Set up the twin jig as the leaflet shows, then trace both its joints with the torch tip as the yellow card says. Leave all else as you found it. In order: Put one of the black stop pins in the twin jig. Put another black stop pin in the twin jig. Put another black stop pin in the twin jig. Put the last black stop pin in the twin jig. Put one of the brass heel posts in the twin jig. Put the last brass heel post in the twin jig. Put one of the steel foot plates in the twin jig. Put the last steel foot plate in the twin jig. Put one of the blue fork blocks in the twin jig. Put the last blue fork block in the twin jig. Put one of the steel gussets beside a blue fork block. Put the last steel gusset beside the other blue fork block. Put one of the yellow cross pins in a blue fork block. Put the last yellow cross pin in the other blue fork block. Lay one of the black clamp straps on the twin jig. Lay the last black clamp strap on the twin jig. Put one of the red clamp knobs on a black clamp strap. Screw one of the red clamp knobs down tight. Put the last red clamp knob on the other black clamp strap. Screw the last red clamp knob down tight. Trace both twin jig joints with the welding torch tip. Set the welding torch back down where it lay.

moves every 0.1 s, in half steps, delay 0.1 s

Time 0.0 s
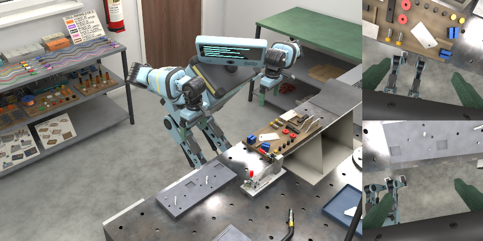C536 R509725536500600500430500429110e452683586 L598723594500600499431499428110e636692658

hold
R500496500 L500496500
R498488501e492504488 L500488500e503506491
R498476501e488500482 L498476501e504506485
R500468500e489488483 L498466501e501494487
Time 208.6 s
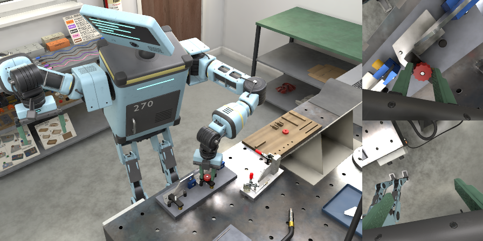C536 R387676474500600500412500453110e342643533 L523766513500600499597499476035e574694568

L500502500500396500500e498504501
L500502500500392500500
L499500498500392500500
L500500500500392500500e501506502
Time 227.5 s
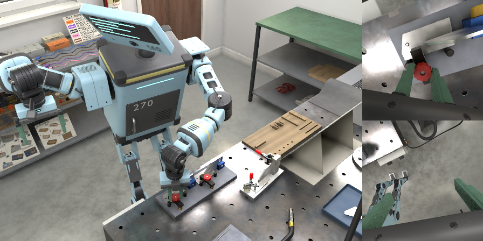C536 R387676474500600500412500453110e342642533 L491765485500600500600500503029e536698546

L500502500500522500500
Le499494498
hold
hold
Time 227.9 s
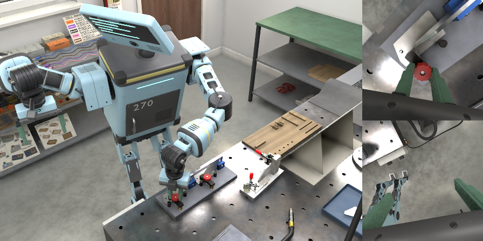C536 R387676474500600500412500453110e342642533 L491765485500600499597500475029e536698546

L500500500
hold
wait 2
L500500500500500500510
L500500500500500500506
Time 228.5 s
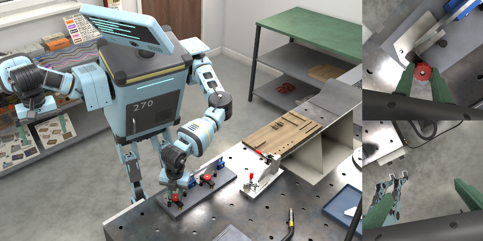C536 R387676474500600500412500453110e342642533 L491765485500600499597500475031e536697546

L500500500500496500500
L500500500500462500500
L499500498500420500500
L501500497500398500500e500500500
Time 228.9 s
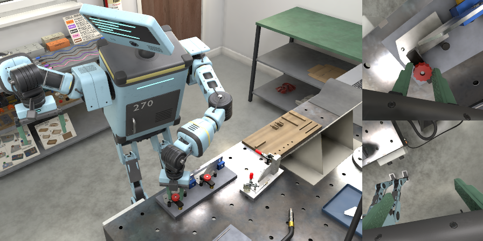C536 R387676474500600500412500453110e342642533 L491765485500600499600500495035e536698546

L500502500500392500500
L500500500500392500500
L500500500500392500500e501498502
L500500500500392500500
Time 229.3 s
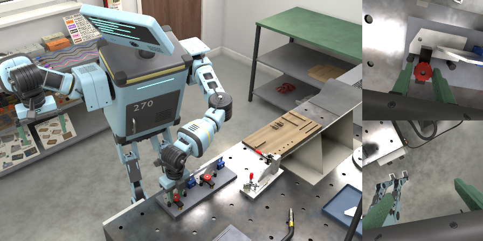C536 R387676474500600500412500453110e342642533 L491765485500600499565500576035e536698546

L500500500500394500500
L500500500500392500500e501500502
L500500500500392500500
L500500500500392500500
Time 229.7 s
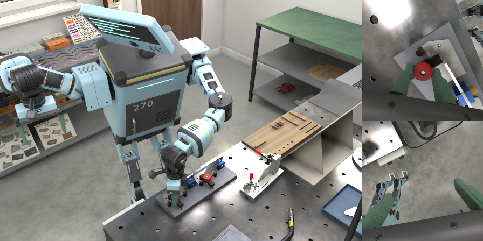C536 R387676473500600500412500453110e342642533 L491765485500600499500501600035e536698546

L500502500500392500500e500502500
L500500500500390500500
L500500500500392500500
L500500500500392500500e498500501
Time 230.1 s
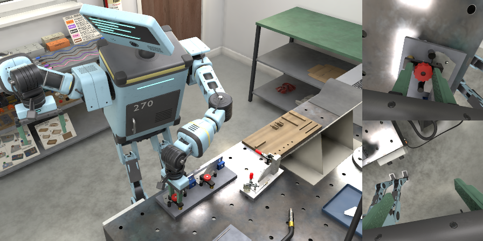C536 R387676473500600500412500453110e342642533 L491765485501600499420501560035e536699546

L500500500500392500500
L500498500500392500500
L501502502500392500500e503502501
L500500500498392501500
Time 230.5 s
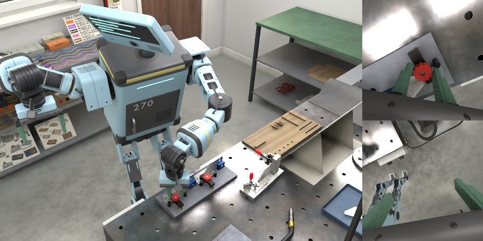C536 R387676473500600500412500453110e342642533 L491765485501600500400501492035e536700547

L500500500498392501500
L500500500500392500500e498500501
L500500500501392502500
L500498500500392500500
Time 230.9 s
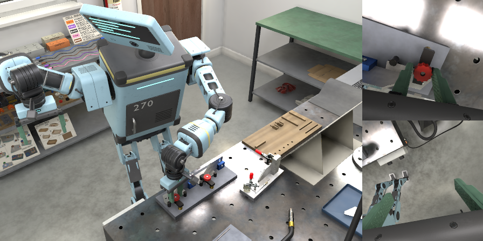C536 R387676474500600500412500453110e342642533 L491765485501600499437500422035e536700547

L500502500500392500500e501504502
L500500500498392501500
L500500500500394500500
L500500500500428500500
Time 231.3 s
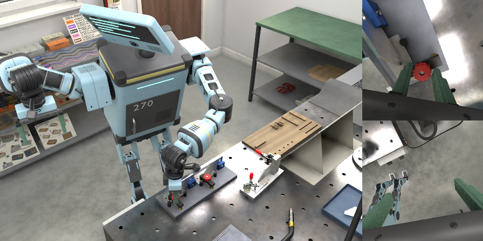C536 R387676473500600500412500453110e342642533 L491765485500600499514499401035e536701547

L498500501500472500500
hold
L500500500500500500465
hold
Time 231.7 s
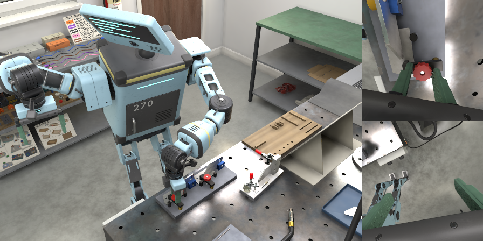C536 R387676474500600500412500453110e342642533 L491765485500600499536499407032e536702547

hold
hold
L499500498500504500500
L499500498500538500500e500490500
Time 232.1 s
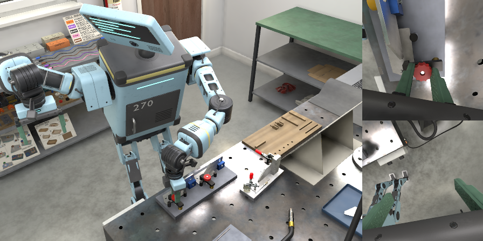C536 R387676474500600500412500453110e342642533 L491765485500600500535499406029e536702547

L500500500500580500500
L500500500500602500500
L500500500500606500500
L500500500500608500500e499492498
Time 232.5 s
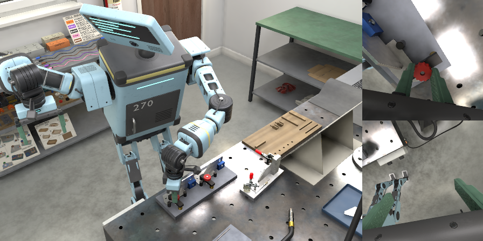C536 R387676473500600500412500453110e342642533 L491765485500600499467499406029e536701547

L500500500500608500500
L500500500500610500500
L500500500500610500500
L500500500500608500500e499492498
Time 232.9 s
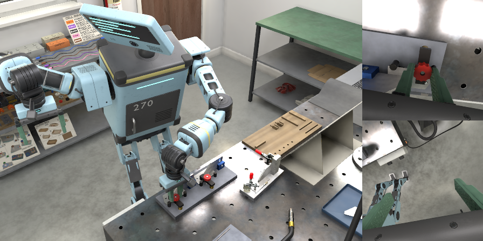C536 R387676473500600500412500453110e342642533 L491765485500600499413500451029e536700547

L500500500500608500500
L500500500500608500500
L500500500500606500500
L500500500499608498500e502494499
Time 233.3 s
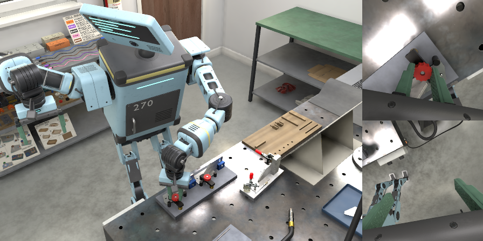C536 R387676473500600500412500453110e342642533 L491765485500600499405500530029e536700547

L502500499499608498500
L502500499500608500500
L502500499500608500500e500494500
L502500499499608498500
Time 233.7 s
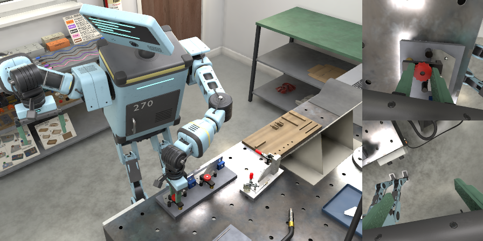C536 R387676474500600500412500453110e342642533 L491765485500600500457500590029e536699547

L502500499499608498500
L502500499500608500500
L502500499500608500500e500494500
L502500499499608498500
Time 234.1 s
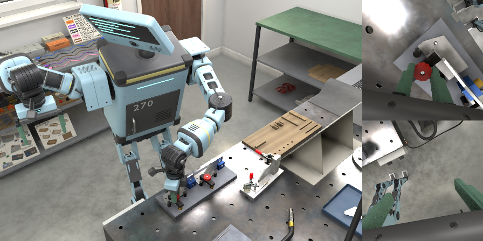C536 R387676474500600500412500453110e342642533 L491765485500600500536500593029e536699546

L502500499499608498500
L502500499500608500500e500496500
L502500499500610500500
L502500499500608500500
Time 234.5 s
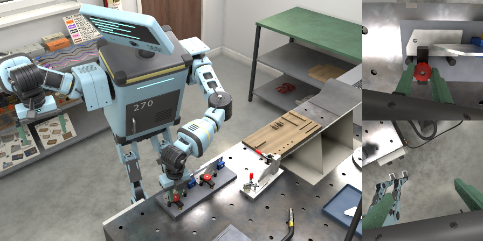C536 R387676474500600500412500453110e342642533 L491765485500600500593500537029e536698546

L502500499500604500500
L502500499500572500500e500494500
L502500499500530500500
hold
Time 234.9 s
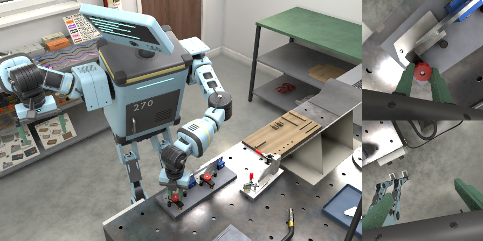C536 R387676474500600500412500453110e342642533 L491765485500600500597500475029e536698546

hold
L501500497500498500510
L501500497500498500506
L500500500
hold
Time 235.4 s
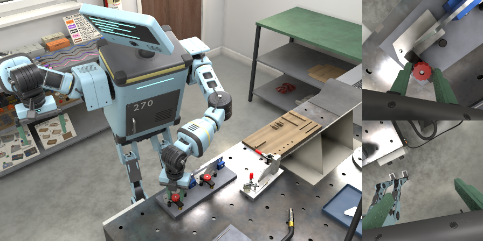C536 R387676473500600500412500453110e342642533 L491765485500600500597500475035e536698546

L498500501500484500500
L500500500500442500500
L500500500500406500500
L500500500500392500500e503498501
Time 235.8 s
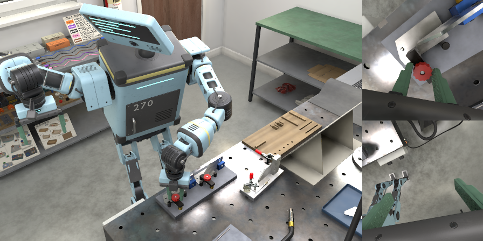C536 R387676474500600500412500453110e342642533 L491765485500600500600500494035e536698546

L500500500500392500500
L500500500500394500500
L500500500500394500500
L500502500500392500500e500498500
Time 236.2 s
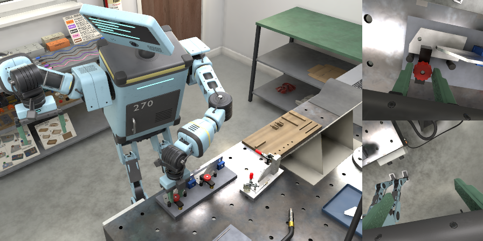C536 R387676473500600500412500453110e342642533 L491765485500600499573500569035e536698546

L500500500500390500500
L498498501500392500500
L498500501500392500500e498500501
L500502500500392500500
